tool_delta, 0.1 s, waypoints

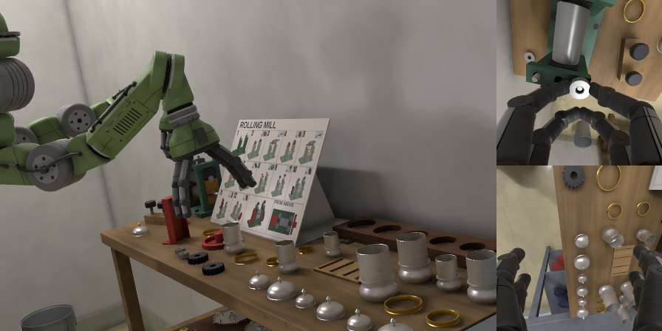R -108 246 1204, 20 98 -6, 85 -14 51, 126, tips 18 -74 147, 18 74 147, -18 74 147, -18 -74 147. L -260 258 1936, -7 99 8, -74 0 -67, 16, tips 18 16 145, 18 -16 146, -18 -3 146, -18 6 146. Base. Camera 430, -3 16 99, 98 17 0

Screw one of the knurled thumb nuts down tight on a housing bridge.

R500500500500500500500i500500500m500500500r500500500 L502492499506500555485t500468482i500546468m500544461r500457464 B500500500
